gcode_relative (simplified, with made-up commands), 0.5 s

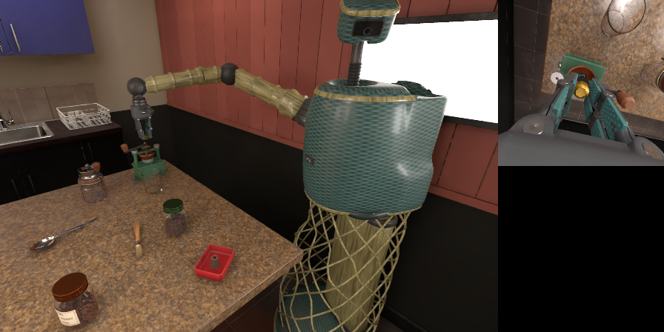R 818 -544 227, 0 1 -100, 93 38 0, 24. Base. Camera 730 839 637, -29 -86 -41, -95 32 0

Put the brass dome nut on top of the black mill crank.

G91 G1 X7.2 Y-7.0 Z-11.9 A-0.2 B0.1 C51.5 S0.0
